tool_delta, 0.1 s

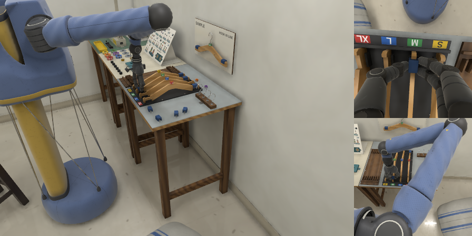R -274 783 1610, 0 100 0, -44 0 90, 18, tips 0 -20 176, 15 21 177, -15 20 178. Base. Camera 1651, -2 54 84, 100 4 0

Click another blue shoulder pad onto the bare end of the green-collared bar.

R500499499500500500485t500514494i500489496m500488496 B500500500
